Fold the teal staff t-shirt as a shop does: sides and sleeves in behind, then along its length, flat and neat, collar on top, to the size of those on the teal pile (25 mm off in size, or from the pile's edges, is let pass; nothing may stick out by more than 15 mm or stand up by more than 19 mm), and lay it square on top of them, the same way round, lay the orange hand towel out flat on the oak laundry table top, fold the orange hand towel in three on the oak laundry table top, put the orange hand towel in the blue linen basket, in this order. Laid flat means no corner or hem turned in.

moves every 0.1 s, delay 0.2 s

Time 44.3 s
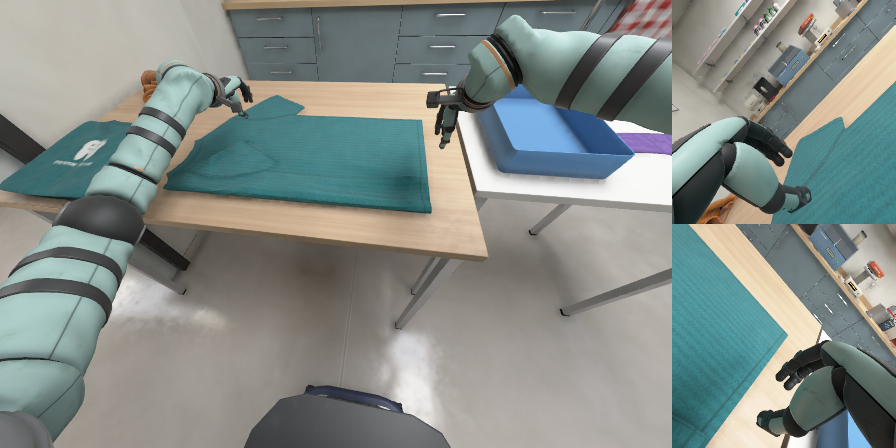C554 R553575362500600500514500599036t513515605i518563605m503564605e593526277 L433575405506591542487542410035t513485604i518437605m503437605e409562296 E509536

hold
B502501500
B508503500
B517506500
B526509500
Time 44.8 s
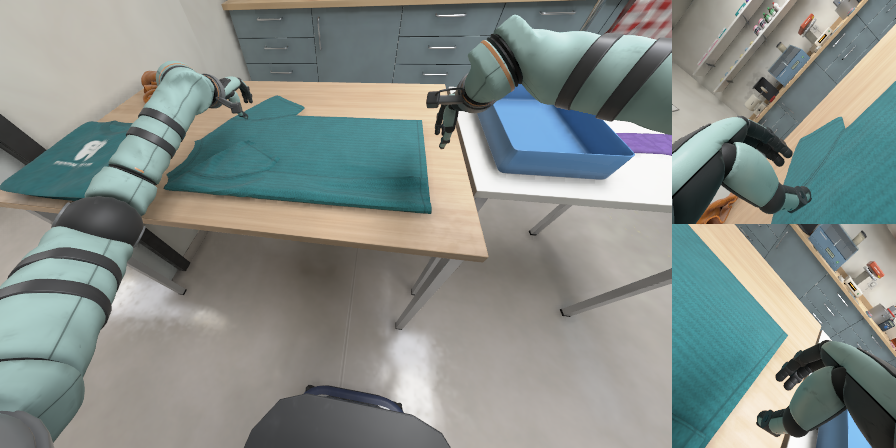C554 R553575362500600500514500599036t513515605i518563605m503564605e593526277 L433575405506590542487543410035t513485604i518437605m503437605e409563296 E509536

B535513500
B542516501
B548517501
B551518500
B553519500
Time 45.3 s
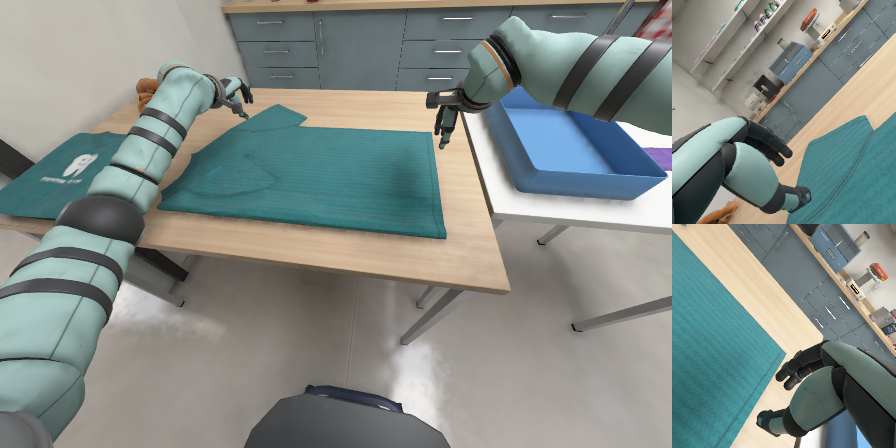C554 R553575363500600500514500599036t513515605i518563605m503564605e593527275 L433575405506591542487542410035t513485604i518437605m503437605e410563293 E509536

L501497498 B554520501
B553520501
B550518500
B546516500
R502497497 B540514500
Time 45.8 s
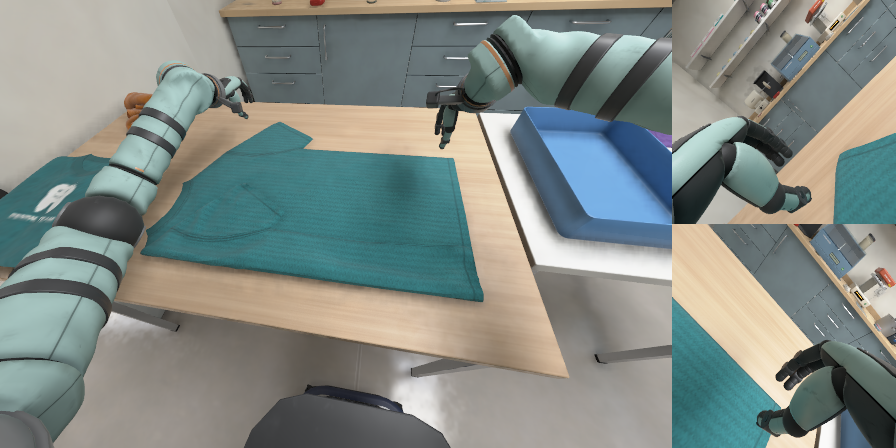C554 R553575362500600500514500599036t513515605i518563605m503564605e594526274 L433575404506591542487542410035t513485604i518437605m503437605e410563292 E509536

B532512500
B523509501
B514505501
hold
hold
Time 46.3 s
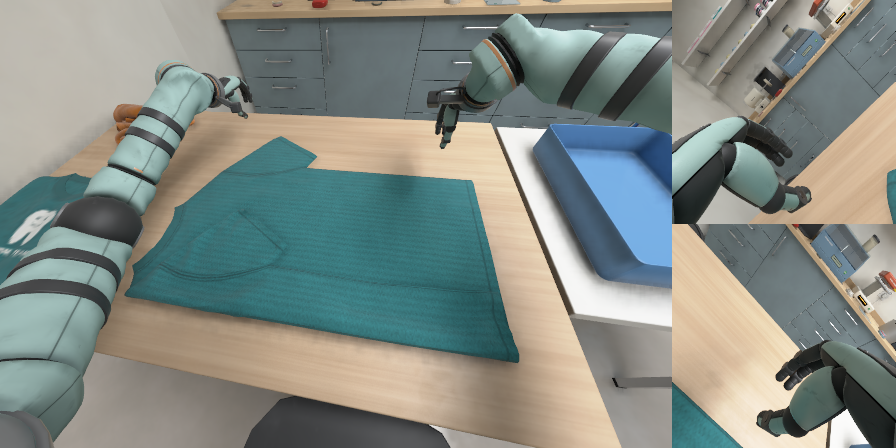C554 R553575361500600500514500599036t513515605i518563605m503564605e594526274 L433575404507591542487542410035t513485604i518437605m503437605e409562293 E509536

hold
hold
hold
hold
hold
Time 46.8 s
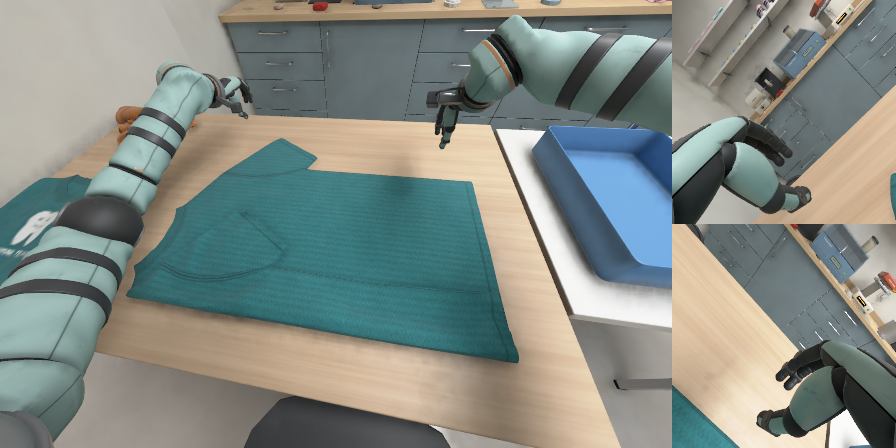C554 R553575362500600500514500599036t513515605i518563605m503564605e593526277 L433575405506591542487543410035t513485604i518437605m503437605e409563296 E509536

hold
hold
hold
R503500496 L503498497499500500500
R507500492 L507498495497500501500
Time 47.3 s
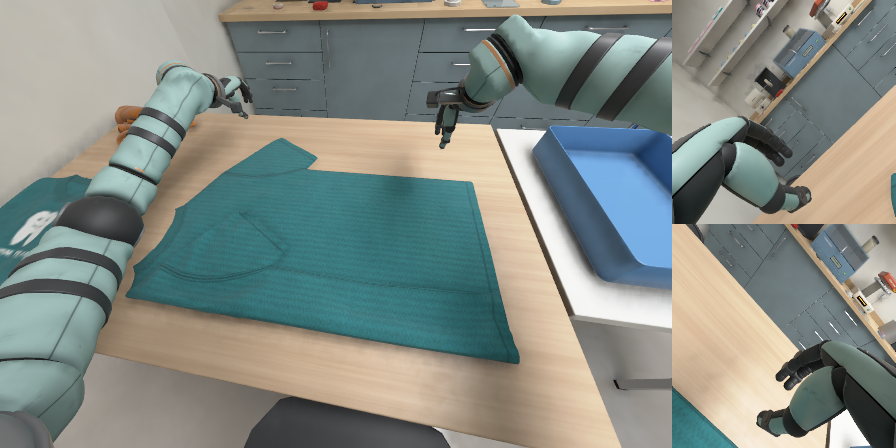C554 R553575362500600500514500599036t513515605i518563605m503564605e593526277 L433575405506591542487543410035t513485604i518437605m503437605e409563296 E509536

R510501488 L511499492496500501500
R513503485 L513500490495500501500
R515505483 L514502489493500501500
R516507482 L516504489491500501500
R516509482 L515507490491500501500
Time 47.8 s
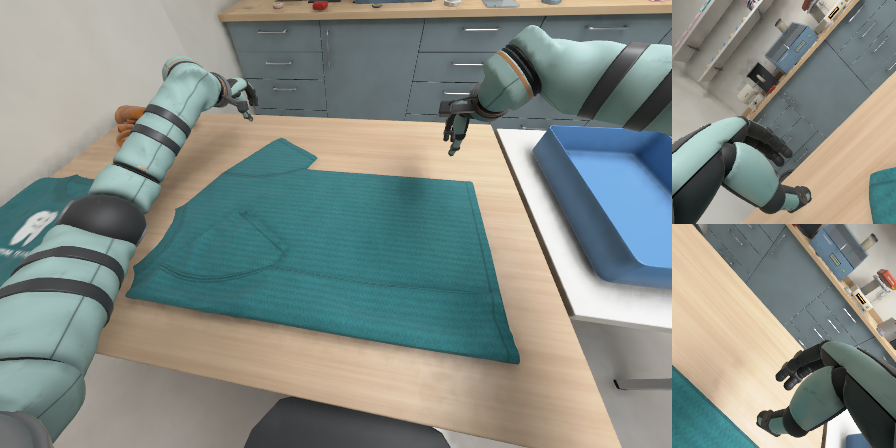C554 R558577357500600501514499599036t513515605i518563605m503564605e598526273 L437576401505593535487536407035t513485604i518437605m503437605e410563296 E509536

R514510484 L514509491491500502500
R512511486 L513511491491501502500
R511512487499501500500 L511512492491501501500
R509512489 L509512493492500501500
R507513491 L509513493492500501500
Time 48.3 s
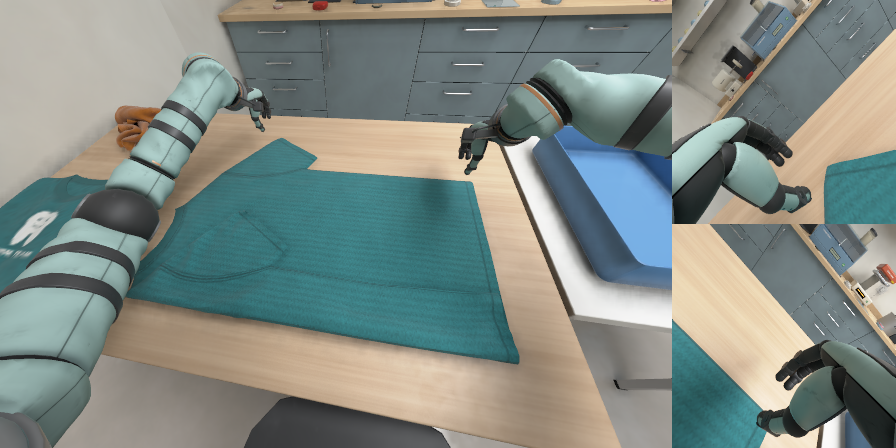C554 R566583349500600500514500599036t513515605i518563605m503564605e608528266 L445582397503598518485519403035t513485604i518437605m503437605e415562298 E509536

R505515493 L507515494491500502500
R504515495 L506515496492500502500
R503515496 L504515497495500501500
R502513497 L503515496497500500500
R501510497 L501512497498500500500
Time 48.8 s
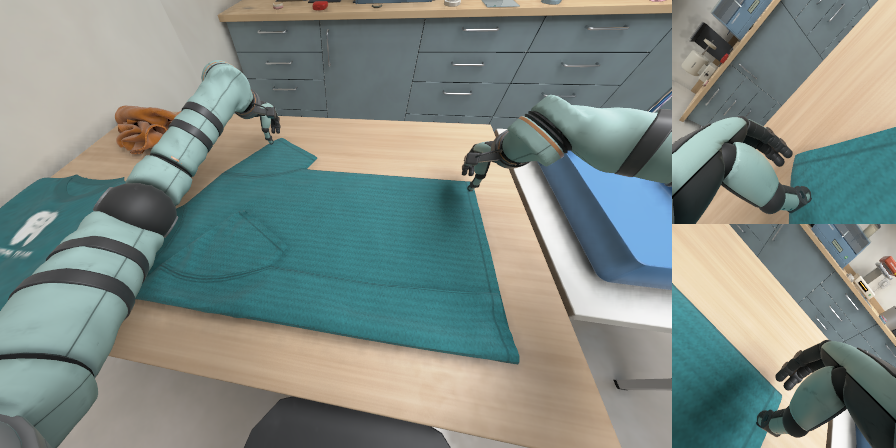C554 R569592345500600500515500599036t513515605i518563605m503564605e611531264 L449591394500600503485503401035t513485604i518437605m503437605e421561301 E509536

R499507498 L501508497
R499503499 L501503497
L500500498
hold
hold
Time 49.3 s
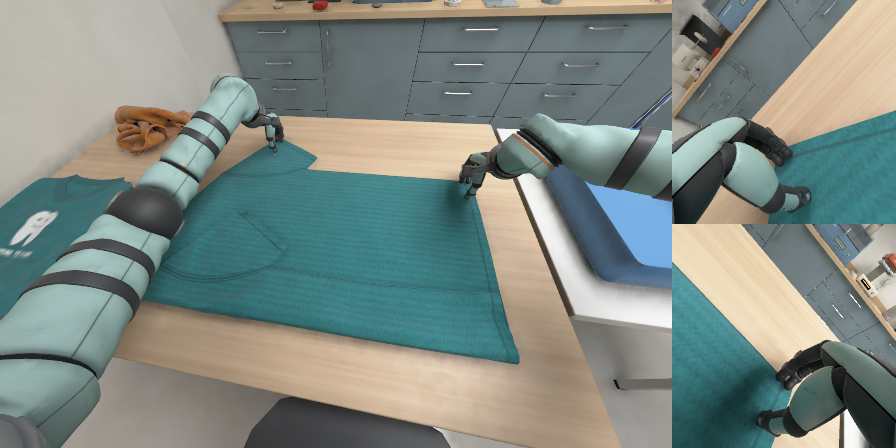C554 R569597345500600500515500599036t513515605i518563605m503564605e611534264 L450597393500600500485500401035t513485604i518437605m503437605e423564300 E509536

hold
hold
hold
R499499499
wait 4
R500500499 L500500498
R500501499 L500501498
R500501499 L500501498
L500502499499500500500
R500502499 L500502499
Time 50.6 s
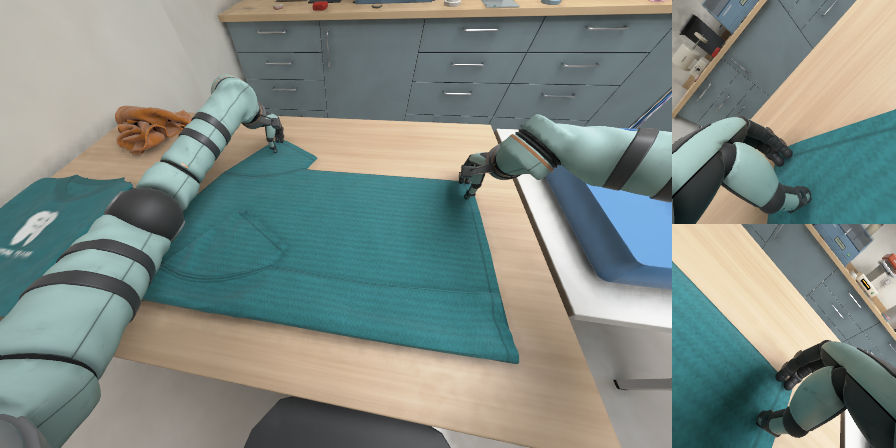C554 R569597345500600500515500599036t513515605i518563605m503563605e611534264 L450597394500600501485501401035t513485604i518437605m503437605e423564301 E509536

Lm501500500
Rm501499500
hold
hold
Ri499500501
Rm500500501
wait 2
R500502499
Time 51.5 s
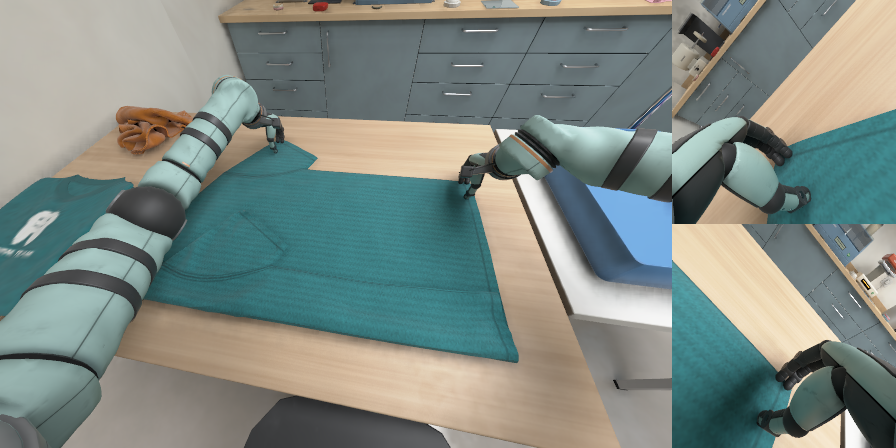C554 R569597345500600500515500599035t512515604i517563606m504563605e611534265 L450597394500600500485500401035t513485604i518437605m504437605e424564301 E509536

Rt501500500
Rm499501500 Lm499500500
Rt500505500i500493500m500495500 Lt500495500i500505500m500505500
hold
Ri500492499m500495500 Li500505500
Rt500505500i500492499m500495500 L499503498t500495500i500506500m500505500
Rt500505500i500493500m500495500 Lm500505500
Rt500505500m500495500 L499502499t500495500i500506500
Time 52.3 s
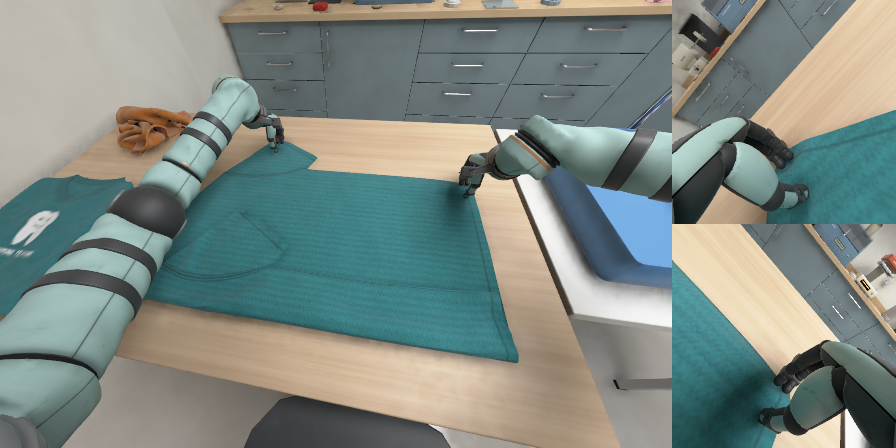C554 R569597345500600500515500599026t512518605i517557606m504558605e611534265 L450597394500600500485500401028t512482604i517441605m504441605e424564301 E509536

R500501500t500506500i500494500m500495500 Lt500495500i500506500m500505500
R500502500t500506500i500493500m500495500 Lt500495500i500506500m500505500
Rt500506500i500493500m500495500 L500503499t500494500i500506500m500505500
Rt500507499i500493499m500495500 Lt500494500i500506500m500505500
Rt500508499i500492498m500495500 Lt500493500i500506500m500505500
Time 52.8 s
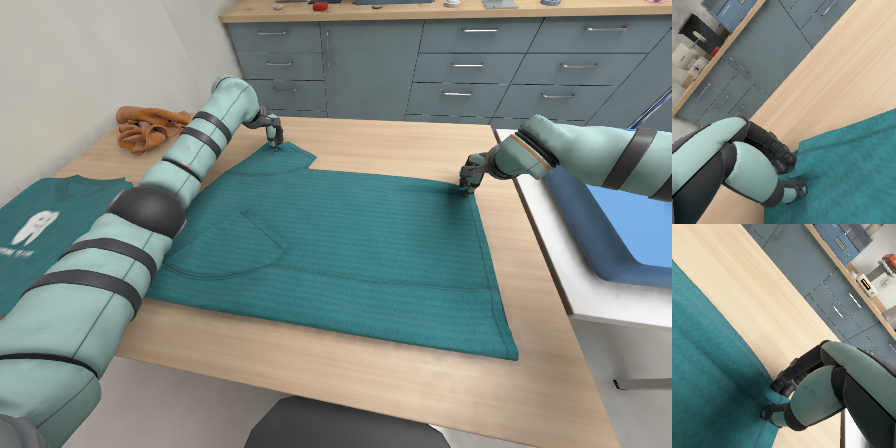C554 R569597345500600500515500599014t512523605i517548606m504551605e611534265 L450597394500600500485500401016t512478605i518448606m504449605e424563301 E509536

Rt500508499i500493498m500495500 L499503499t501492499i500507499m500505500
Rm500495500 Lt501492499i500507499m500505500
Rt501501500m500495500 Lt501492499i500506499m500505500
Ri500497499m500495500 Lt500495500i500505499m500505500
Rm500494499 Lt500498500i500505499m500505500
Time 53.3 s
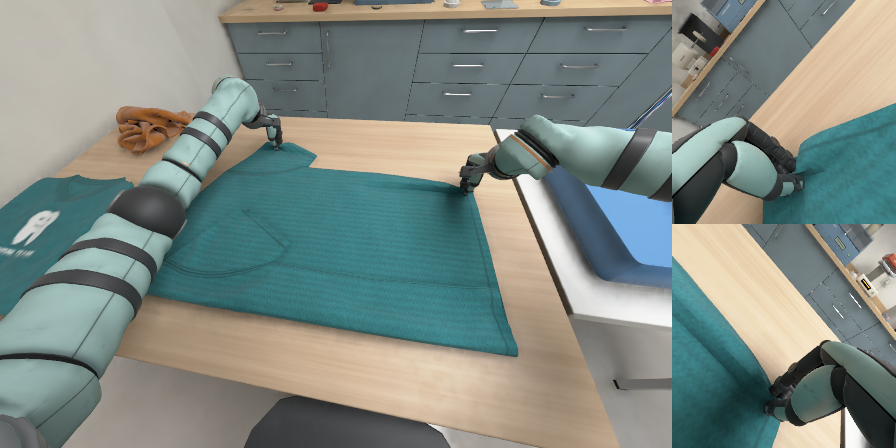C554 R569597345500600500515500599003t512527605i518541605m504544606e611534265 L450597394500600500485500401003t513472605i518457606m504456605e424563302 E509536

Rt502515496i499494498m500497498 Lt500495498i500502499m500501499
Rt503527489i498486493m501494495 L499502499t502483494i499509496m500504497
Rt505535483i497481489m501491493 Lt503472488i498516492m500508495
Lt504465483i497521489m501511494
Rm500489494 L500503499m501510495
